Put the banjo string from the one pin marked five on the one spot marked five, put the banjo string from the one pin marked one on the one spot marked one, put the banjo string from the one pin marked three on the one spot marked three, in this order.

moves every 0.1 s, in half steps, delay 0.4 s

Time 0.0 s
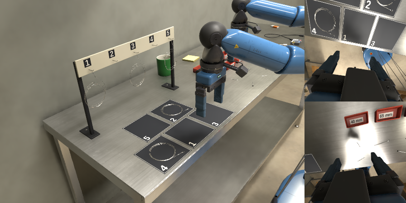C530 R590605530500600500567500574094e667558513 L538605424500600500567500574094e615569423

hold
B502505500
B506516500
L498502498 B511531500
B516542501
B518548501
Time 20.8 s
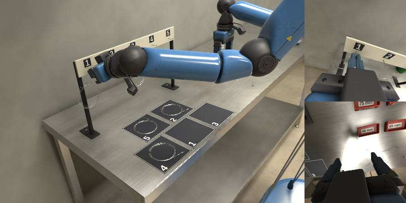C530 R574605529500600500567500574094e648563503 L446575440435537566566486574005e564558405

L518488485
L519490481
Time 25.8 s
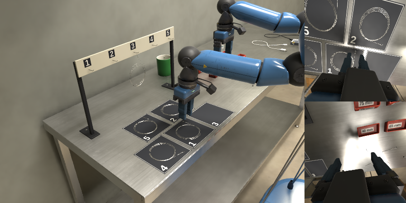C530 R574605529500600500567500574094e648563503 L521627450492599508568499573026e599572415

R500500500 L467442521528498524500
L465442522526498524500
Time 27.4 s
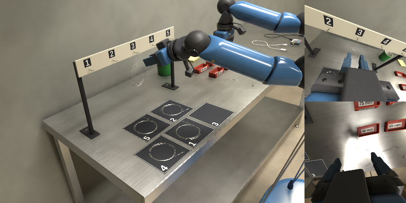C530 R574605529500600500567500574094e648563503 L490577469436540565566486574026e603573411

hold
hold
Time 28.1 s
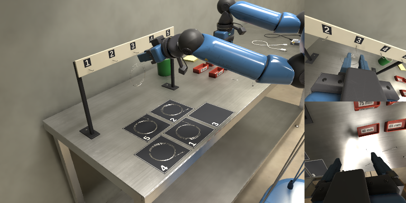C530 R574605529500600500567500574094e648563503 L486575472435537566567486573026e599572413

L482500517
L488498512
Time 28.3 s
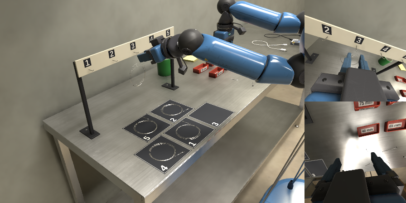C530 R574605529500600500567500574094e648563503 L485575472435537566567486573026e598572413

L493498507
L496500503
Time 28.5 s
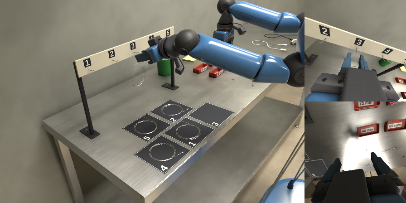C530 R574605529500600500567500574094e648563503 L483575474435537566567486573026e596572414

hold
hold
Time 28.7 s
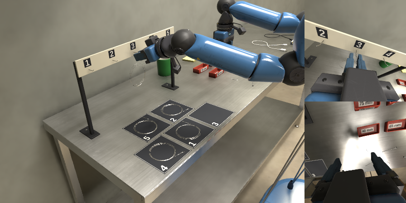C530 R574605529500600500567500574094e648563503 L481576477435537566567486573014e594571415

L500498500500500500493
hold
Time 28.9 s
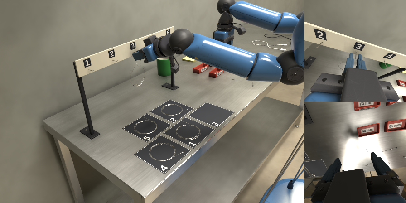C530 R574605529500600500567500574094e648563503 L480576478435537566567486573014e593571415

hold
hold
hold
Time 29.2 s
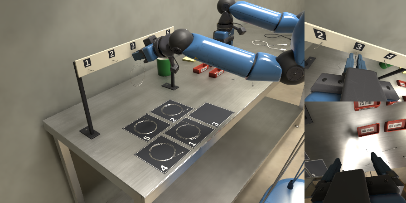C530 R574605529500600500567500574094e648563503 L480576478435537566567486573014e592571415

hold
hold
hold
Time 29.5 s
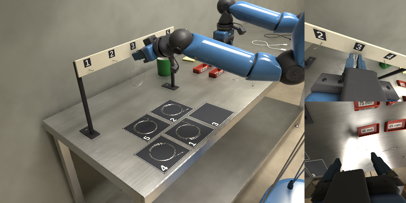C530 R574605529500600500567500574094e648563503 L480575478435537566567486573010e592571415

hold
hold
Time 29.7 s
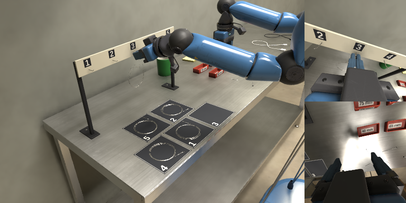C530 R574605529500600500567500574094e648563503 L480575478435537566567486573005e592571415

L504498497
L505496493
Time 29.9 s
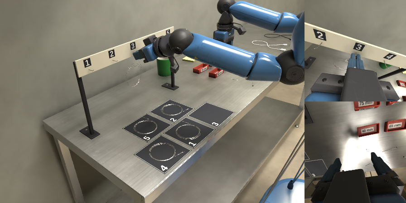C530 R574605529500600500567500574094e648563503 L480575478435537566567486573005e592571415

L507496491
L509498493
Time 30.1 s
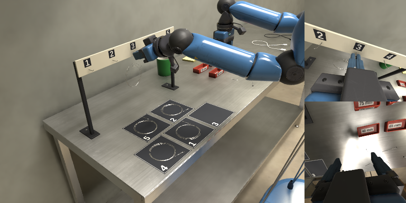C530 R574605529500600500567500574094e648563503 L480575478435537566567486573005e592571415

L511496492
L511492490
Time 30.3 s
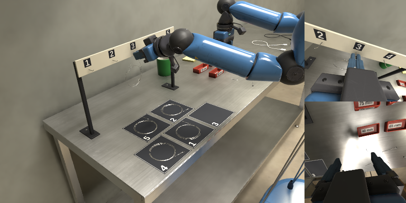C530 R574605529500600500567500574094e648563503 L480575477435537566567486573005e593571415

L511488490
L512488488
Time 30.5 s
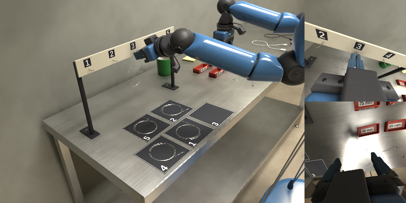C530 R574605529500600500567500574094e648563503 L481575476435537566567486573005e593571415

L518488485
L520490483
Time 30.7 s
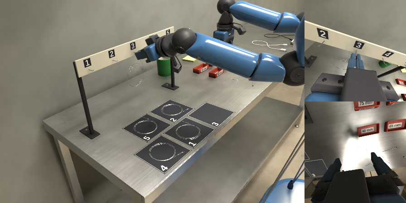C530 R574605529500600500567500574094e648563503 L482574475435537566567486573005e594571414

L516494483
L512498488
